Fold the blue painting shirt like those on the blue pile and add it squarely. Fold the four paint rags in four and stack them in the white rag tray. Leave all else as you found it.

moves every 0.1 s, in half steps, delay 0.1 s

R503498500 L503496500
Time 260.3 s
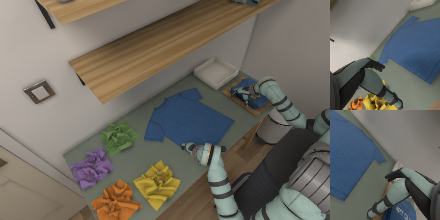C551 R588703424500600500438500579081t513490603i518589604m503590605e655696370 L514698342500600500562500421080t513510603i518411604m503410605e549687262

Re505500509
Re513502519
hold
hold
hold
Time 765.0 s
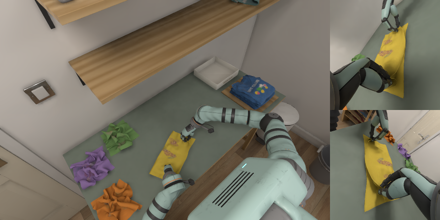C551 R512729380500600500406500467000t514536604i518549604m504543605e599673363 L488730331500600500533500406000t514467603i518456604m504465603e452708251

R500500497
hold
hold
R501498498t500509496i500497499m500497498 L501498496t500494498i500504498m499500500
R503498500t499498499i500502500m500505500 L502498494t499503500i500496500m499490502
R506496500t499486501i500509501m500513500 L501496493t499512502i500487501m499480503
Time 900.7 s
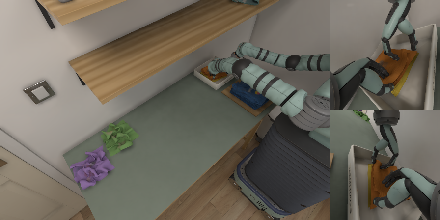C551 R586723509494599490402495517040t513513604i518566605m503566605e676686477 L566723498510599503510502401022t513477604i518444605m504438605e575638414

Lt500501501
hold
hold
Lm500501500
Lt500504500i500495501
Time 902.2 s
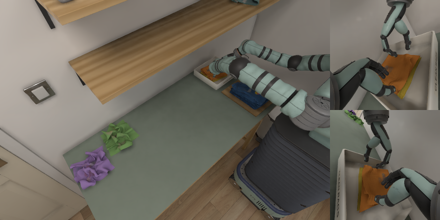C551 R585715513480598498404481520030t513519604i518561605m503561605e681688478 L565716498506598518505518402030t513482605i518440606m504439605e568633408

R503468505510504516500 L498468490519506505500
R506466505513502516500t500499500i500501500 L496466492519504508500
R506466505515500513500 L497466495518502510500
R506468505517500511500 L497466497517500511500
R505470504515500513500 L497468497517500511500
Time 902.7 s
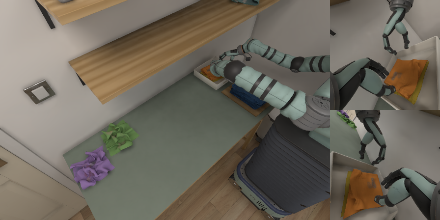C551 R586707516467594511408466518030t513518604i518561605m503561605e686691478 L563707497498594534500534406030t513482605i518440606m504439605e561630401

R506470502515500513500 L495468496518500513500
R504472501517500511500 L494470495515500513500e492494488
R503480500509500508500 L497480495509500508500e498494496
hold
hold
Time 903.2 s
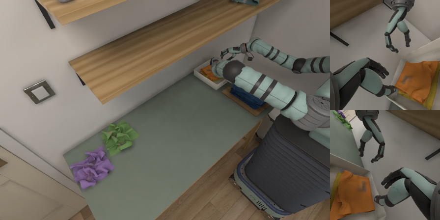C551 R586701517459589520411456515030t513518604i518561605m503561605e689693477 L562702497490589544496544410030t513482605i518440606m504439605e559628398

hold
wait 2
L501496498
L500498500
hold
hold
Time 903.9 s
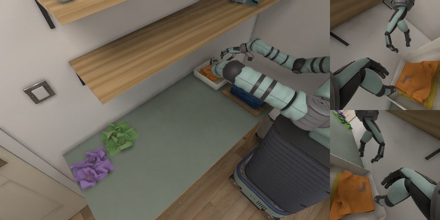C551 R586702517459589520411456515030t513518604i518561605m503561605e689693477 L562702497490589544496544410030t513482605i518440606m504439605e559629398

hold
R503486497509500505500 L500484494508500506500
R505474497514500509500 L496472492514500509500
R508468491505502507500 L496466483507498504500
R511466481496506502500 L496466471500496497500
R521464465491508498500 L502466454495496493500
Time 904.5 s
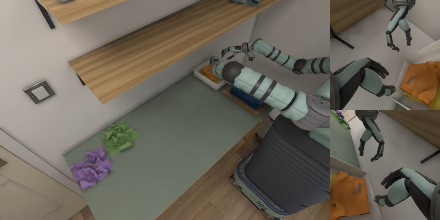C551 R587696516456586524413452514030t513518604i518561605m503561605e690695477 L561696495486586549496549413030t513482605i518440606m504439605e557624393

R530464452491508495500 L505466441492496494500
R533466445491506495500 L508468434492496494500
R533472442490506497500 L511474431494496492500
R528482448490506494500 L510482435491496492500
R523490454489506491500 L509486442490496494500
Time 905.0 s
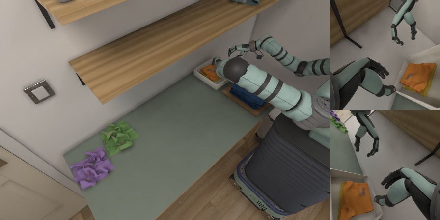C551 R595689502461590520413457524030t513518604i518561605m503561605e693698474 L562689478490590543503544410030t513482605i518440606m504439605e555612381

R519496461489504485500 L508492450485496493500e502472476
R517496464489504483500 L509496455481496495500e507470482
R515498463490504484500 L509498458480496496500e518462494
R514500465490504484500 L508500460478496495500
R513502466490504481500 L509502461478496495500
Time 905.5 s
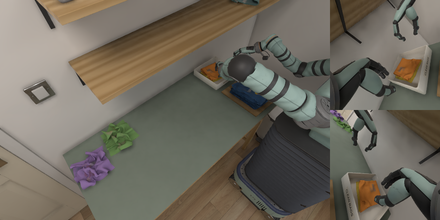C551 R601689492474596512409472531030t513518604i518561605m503561605e690698474 L565689465494596529508529405030t513482605i518440606m504439605e558602377

R511504468490504481500 L510504464480494496500
R508506472490504484500 L506506468481494495500
R506506477492504488500 L506506474483496496500
R505506481493502489500 L507506480487498497500
R503506487496500492500 L507506485491498498500
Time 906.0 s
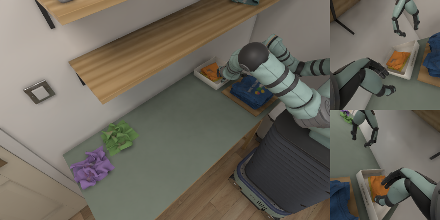C551 R603691484489599505408488537030t513518604i518561605m503561605e686696473 L567691456498599512513512402030t513482605i518440606m504439605e564595379

R501502493498500496500 Le502502507
L503498497497500500500
hold
hold
hold
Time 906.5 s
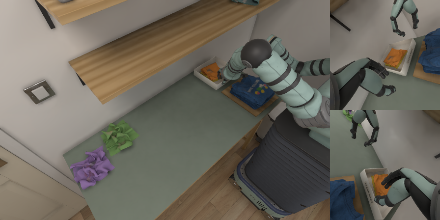C551 R603692483492600503407491537030t513518604i518561605m503561605e686696473 L567692454499600508514508401030t513482605i518440606m504439605e565594380

Re517480527
Re532454555
Re537440562
Re535434558
Re530432551
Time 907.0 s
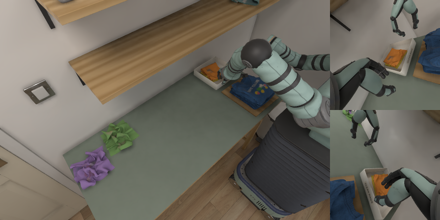C551 R603692483492600504407491537030t513518604i518561605m503561605e693684486 L567692454499600508514508401030t513482605i518440606m504439605e565594380

Re518454531
hold
hold
hold
hold
Le482516490
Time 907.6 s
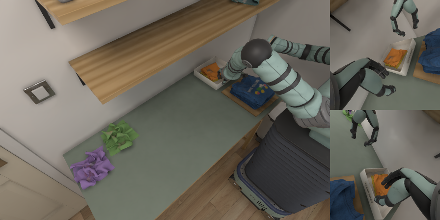C551 R603692483492600503407491537030t513518604i518561605m503561605e695678490 L567692454499600508514508401030t513482605i518440606m504439605e565594380

Le468526479
Le465532476
Le462540474
L501498498e458552472
Le458556470
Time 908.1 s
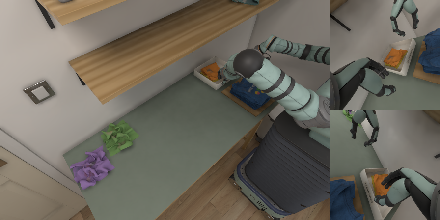C551 R603692483492600503407491537030t513518604i518561605m503561605e695678490 L567692454499600508514508401030t513482605i518440606m504439605e555604372

Le459566471
Le460574469
Le465576470
Re497498500 Le469580474
Le475582477
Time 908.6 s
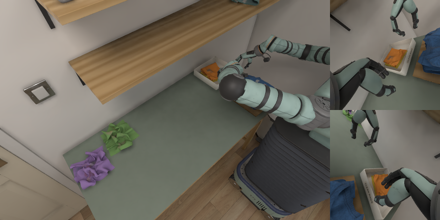C551 R603692483492600503407491537030t513518604i518561605m503561605e695678490 L567692454499600508514508401030t513482605i518440606m504439605e546623363

Le481584482
Le486588483
Le492594491
L504498501e498600493
Le504588498
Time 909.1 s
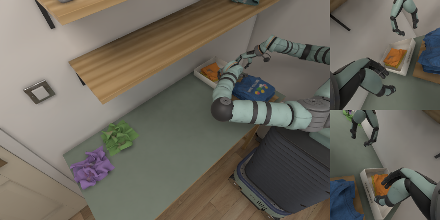C551 R603692483492600503407491537030t513518604i518561605m503561605e695678490 L567692454499600508514508401030t513482605i518440606m504439605e543648359

hold
R504498498 L501496498e502518501
hold
hold
L503496500
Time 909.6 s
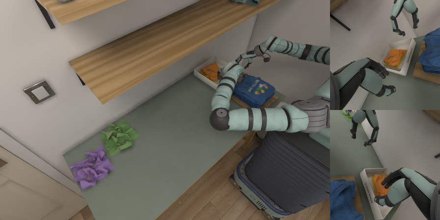C551 R603692483492600503407491537030t513518604i518561605m503561605e695678490 L567692454499600508514508401030t513482605i518440606m504439605e543654358

B500502500
B500506500
B499511500
B499516500
B499521500
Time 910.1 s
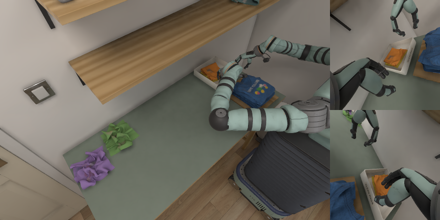C551 R601692481492600503407491537030t513518604i518561605m503561605e692678487 L565692452499600508514508401030t513482605i518440606m504439605e540654355

B499526500
B499531500
B498536500
B498540500
B498544500
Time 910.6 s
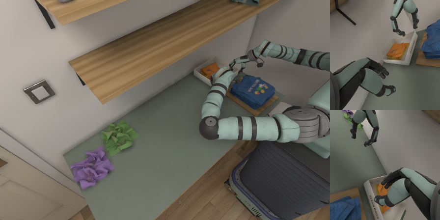C551 R588692470492600503407491537030t513518604i518561605m503561605e678678475 L552692441499600508514508401030t513482605i518440606m504439605e526654344

B498549500
B497553500
B497556500
B497559500
B497562500
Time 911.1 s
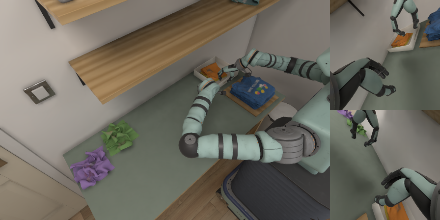C551 R566692451492600503407491537030t513518604i518561605m503561605e656678455 L530692422499600508514508401030t513482605i518440606m504439605e503654324

B497564500
B497566500
B497569500
B497571500
B496572500
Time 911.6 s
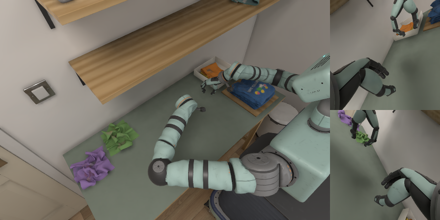C551 R538692427492600503407491537030t513518604i518561605m503561605e627678431 L502692398499600508514508401030t513482605i518440606m504439605e475654300

B496573500
B496573500
B497573500
B497572500
B496572501
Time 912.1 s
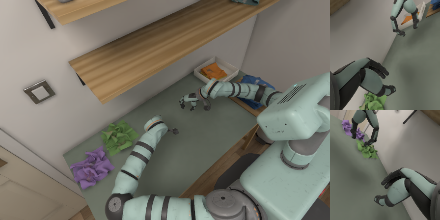C551 R508692400492600503407491537030t513518604i518561605m503561605e597678405 L471692371499600508514509401030t513482605i518440606m504439605e444654273

B496571500
B497570500
B497568500
B497566500
B497564500
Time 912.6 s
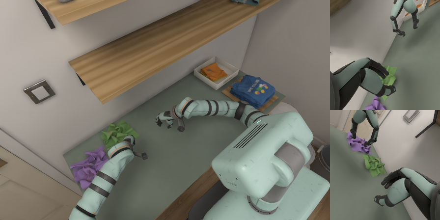C551 R478692375492600503407491537030t513518604i518561605m503561605e567678379 L442692346499600508514508401030t513482605i518440606m504439605e415654248

B497561500
B497558500
B497554500
B497550500
B498547500
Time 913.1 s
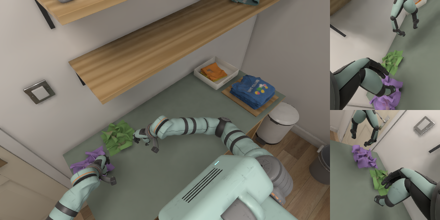C551 R453692354492600503407491537030t513518604i518561605m503561605e544678359 L417692325499600508514509401030t513482605i518440606m504439605e391654228

B498543500
B498538500
B499533500
B499529500
B499524500
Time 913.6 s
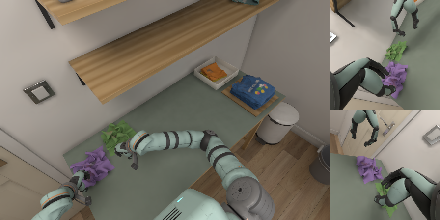C551 R437692339492600504407491537030t513518604i518561605m503561605e528678346 L400692311499600508514509401030t513482605i518440606m504439605e376654214

B499519500
B499514500
B499509500
hold
hold
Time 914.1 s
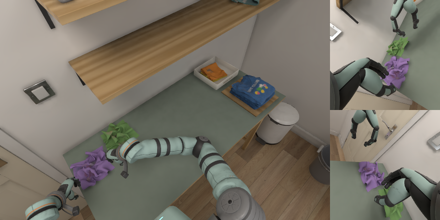C551 R431692334492600503407491537030t513518604i518561605m503561605e523678341 L394692305499600508514509401030t513482605i518440606m504439605e371654210

hold
hold
hold
hold
R496504502500498500500t500501500 L500498500500504500500t500498500i500501500m500502500
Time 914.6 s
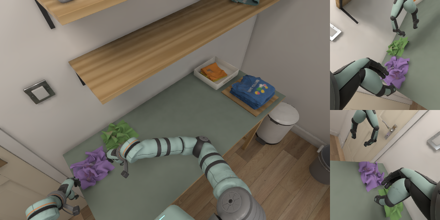C551 R431692334492600503407491537030t513518604i518561605m503561605e523678341 L395692305499600508514508401030t513482605i518440606m504439605e371654210

R489512507500494497500t500505499i500498500m500499500 L500502503499510502500
R482520509498492496500t500502500i500499500 L499506504497516500500
R477526512498490496500t500502500 L495512506497518500500
R471532512498488496500t500505499i500497500m500498500 L491518511497522500500
R470536514498486496500t500501500i499500500m500500501 L491524514494526500500
